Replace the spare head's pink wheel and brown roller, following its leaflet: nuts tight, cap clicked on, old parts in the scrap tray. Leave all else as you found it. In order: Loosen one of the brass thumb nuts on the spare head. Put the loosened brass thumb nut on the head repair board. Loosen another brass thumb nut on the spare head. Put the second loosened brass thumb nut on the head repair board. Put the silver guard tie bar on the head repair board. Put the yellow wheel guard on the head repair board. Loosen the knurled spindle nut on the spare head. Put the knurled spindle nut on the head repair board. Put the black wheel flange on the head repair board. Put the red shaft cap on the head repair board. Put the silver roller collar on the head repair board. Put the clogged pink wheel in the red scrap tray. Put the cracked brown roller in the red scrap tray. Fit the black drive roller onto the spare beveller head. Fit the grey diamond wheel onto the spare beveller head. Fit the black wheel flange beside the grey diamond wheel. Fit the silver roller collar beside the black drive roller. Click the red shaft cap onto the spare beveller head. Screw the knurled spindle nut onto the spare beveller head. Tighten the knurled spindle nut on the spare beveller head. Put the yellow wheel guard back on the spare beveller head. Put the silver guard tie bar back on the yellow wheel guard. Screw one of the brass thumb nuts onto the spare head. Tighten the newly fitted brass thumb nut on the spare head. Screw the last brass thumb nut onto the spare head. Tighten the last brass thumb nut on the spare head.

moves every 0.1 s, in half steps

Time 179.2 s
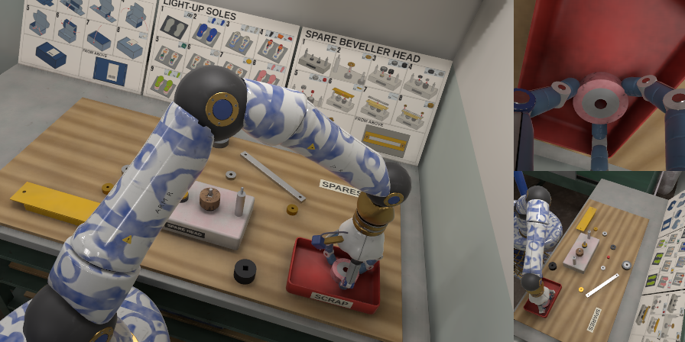C542 R569670370500600500524500597049t500469647i529517646m472517646e496572359

Rt500501500i499500500m501500500
Rt500499500i501500500m499500500
Rt500499500i501501500m499501500
Rt500498500i501501500m499501500
Rt500498500i502501500m498501500
Rt500497499m498501499
Rt500497500
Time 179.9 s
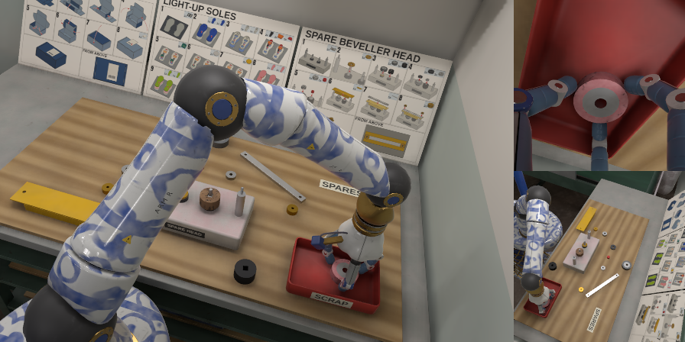C542 R568670370500600500524500597057t500465647i532519646m468519647e496572359

hold
Rt500499500
R500492500m500500501
R500480500
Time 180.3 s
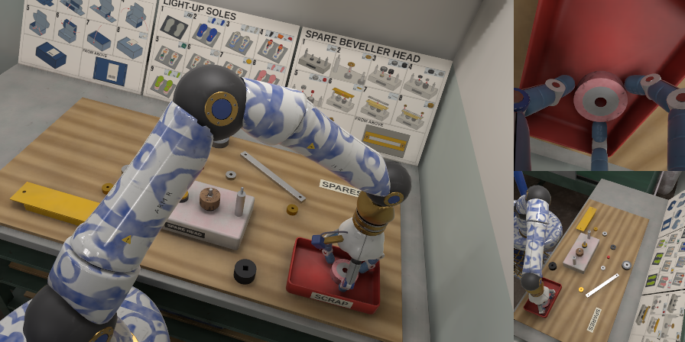C542 R568669370500600500524500597059t500463647i532519646m467519646e496571359

R500470500
R500466500
R500464500t500502499i498498499m503498499
R496460502t500509498i490494497m511493497
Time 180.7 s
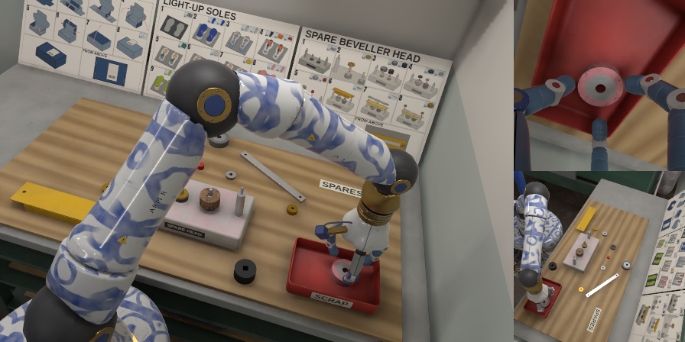C542 R568662370500600500524500597056t500464646i531518646m469518646e494569357

R483456507t500502500i498498500m503498499
R466452515t500508498i490494497m511494497
R446450522t500497501i504502501m496503501e450470491
R429450531i504502501
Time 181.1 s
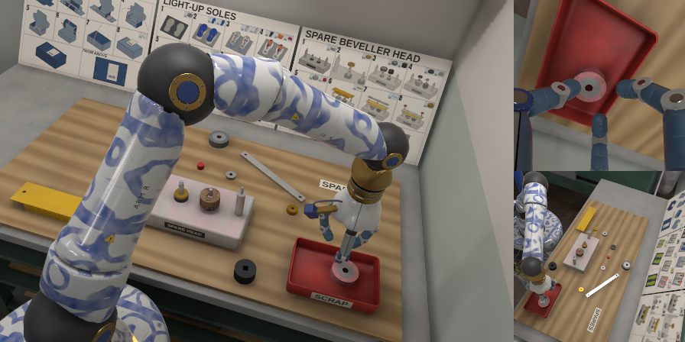C542 R560652374501600500524500597044t500469646i526515645m475515645e486564355

R416454536
R411458536
R408464537500498503500i501501501
R406468538t500499500
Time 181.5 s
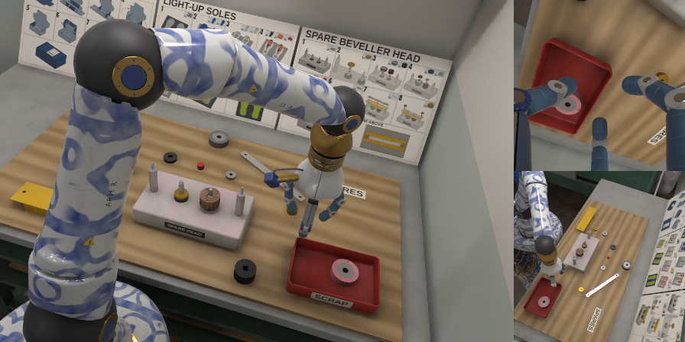C542 R544644380501600500524500597053t500466646i530517646m470518646e473556348

R405470540
R404472541
R404476541
R404480538
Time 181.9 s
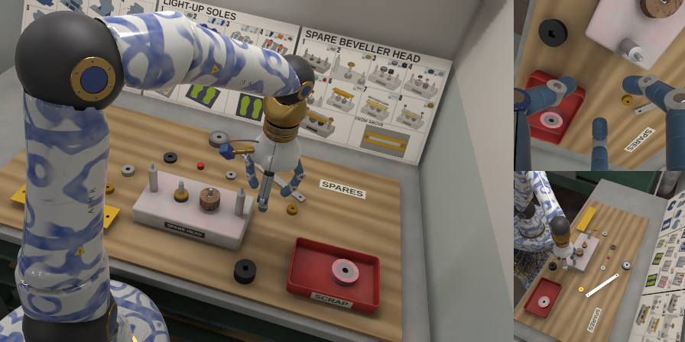C542 R523638389501600500524500597054t500465646i531518647m470518646e464551338

R405482540499498502500
R406486538
R413492536
R427500530500500503500
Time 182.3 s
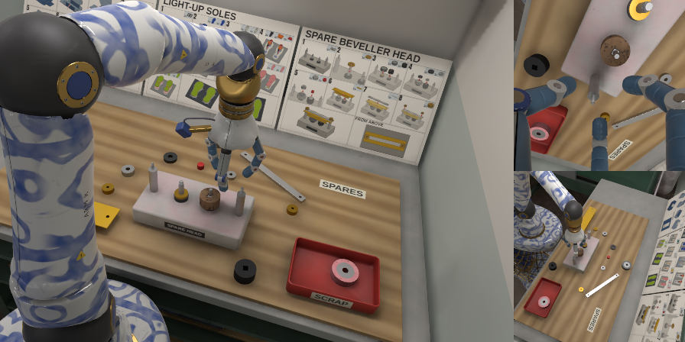C542 R502635397501600500523500597054t500465646i531518647m470518646e461549331

R446508522
R463516516
R479514509
R492508503
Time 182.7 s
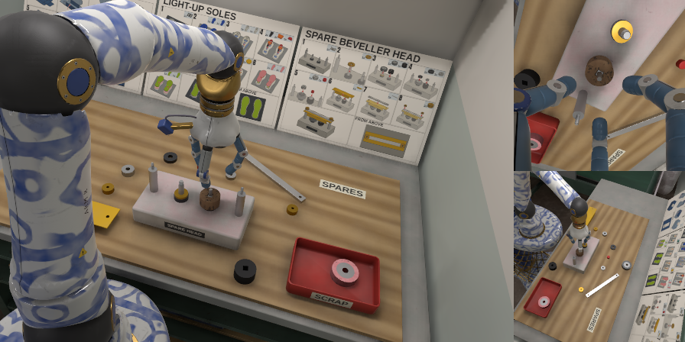C542 R495638400500600500523500597054t500465646i531518647m470518646e459549332

hold
hold
hold
R501516498
R501534498
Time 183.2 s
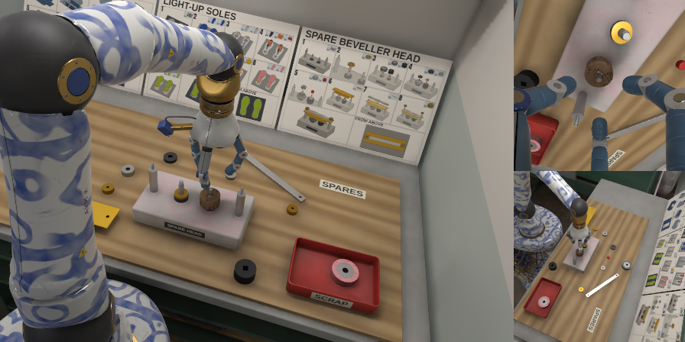C542 R495638400500600500523500597054t500465646i531518647m470518646e459549332

R500550500
R500558500e490508531
R501554498e490508531
R501544498e493508523
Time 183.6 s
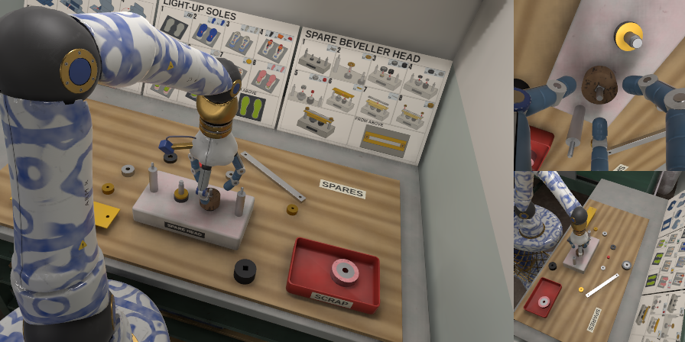C542 R495651400500600499523501597054t500465646i531518647m470518646e458551338

R501532498
R500522500
R500512500
hold
